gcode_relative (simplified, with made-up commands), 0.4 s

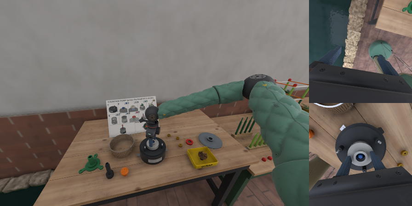R 663 -119 109, 0 1 -100, 86 -51 -1, 56. L 387 578 342, 0 0 -100, 0 -100 0, 110. Base. Camera 149 -16 641, 88 -19 -44, -21 -98 0

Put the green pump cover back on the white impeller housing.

T1 G91 G1 X-1.0 Y49.4 Z44.9 A-0.1 B0.1 C0.0 S46.6
T2 G91 G1 X-0.4 Y0.0 Z0.1
M100 (base) 0.0 0.1 0.1
